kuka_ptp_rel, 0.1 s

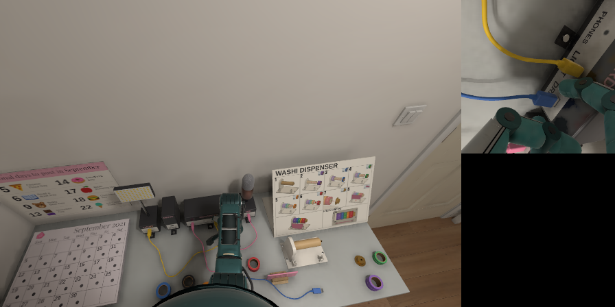R joints 12 17 71 -1 -100 -10, 505 -77 50, 46 0 -89, 89 -4 46, 46, tips 0 30 106, 29 17 152, -25 15 152. Torso joints 818. Base. Camera 108 -14 913, 67 -12 -74, -18 -98 0

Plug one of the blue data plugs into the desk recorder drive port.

PTP_REL {A1 0.02, A2 0.03, A3 -0.05, A4 0.00, A5 0.02, A6 -0.02}
GRIP(37.7)
